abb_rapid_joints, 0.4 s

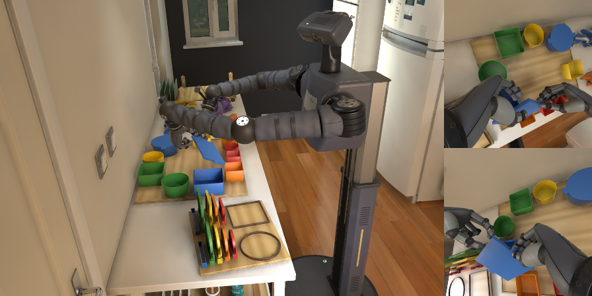R joints 49 67 -52 107 90 -54 80, 525 -214 203, -10 85 -52, 79 -25 -56, 0, tips 16 42 124, 21 55 126, 4 55 125, -12 49 122, -27 51 109. L joints 82 -9 -67 33 94 -88 56, 572 -143 233, -72 -48 -51, -62 11 78, 30, tips 15 -24 125, 24 -69 125, 6 -69 125, -10 -40 66, -22 -39 59. Torso joints 783. Base. Camera 563 1279 894, -7 -89 -45, -99 11 -5
T_ROB_R: MoveAbsJ [48.8,66.7,-52.0,107.5,89.8,-54.5,79.6], vmax, fine, tool0;
T_ROB_R: g_MoveTo 0.0;
T_ROB_R: Set_thumb [15.9,42.1,123.9];
T_ROB_R: Set_index [21.2,55.0,125.6];
T_ROB_R: Set_middle [3.5,54.8,125.5];
T_ROB_R: Set_ring [-12.2,48.6,121.7];
T_ROB_R: Set_little [-27.2,51.0,109.3];
T_ROB_L: MoveAbsJ [81.8,-8.8,-67.2,33.3,93.5,-88.0,56.1], vmax, fine, tool0;
T_ROB_L: g_MoveTo 29.7;
T_ROB_L: Set_thumb [15.1,-24.2,124.6];
T_ROB_L: Set_index [23.8,-68.9,125.3];
T_ROB_L: Set_middle [6.0,-68.9,125.0];
T_ROB_L: Set_ring [-9.8,-40.0,66.5];
T_ROB_L: Set_little [-21.5,-39.3,59.4];
Set_torso [783.0];
Set_base [0.0,0.0,0.0];

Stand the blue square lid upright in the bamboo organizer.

T_ROB_R: MoveAbsJ [48.8,66.6,-52.0,107.4,89.9,-54.5,79.5], vmax, fine, tool0;
T_ROB_R: Set_thumb [20.1,77.4,104.6];
T_ROB_R: Set_index [19.0,29.1,111.7];
T_ROB_R: Set_middle [5.5,35.4,113.0];
T_ROB_R: Set_ring [-12.2,48.5,121.7];
T_ROB_R: Set_little [-27.3,51.2,109.3];
T_ROB_L: MoveAbsJ [81.2,-6.5,-73.5,39.9,98.7,-84.1,60.0], vmax, fine, tool0;
T_ROB_L: g_MoveTo 30.5;
T_ROB_L: Set_thumb [15.3,-24.0,124.6];
T_ROB_L: Set_ring [-9.8,-40.8,66.0];
T_ROB_L: Set_little [-21.3,-39.3,58.7];
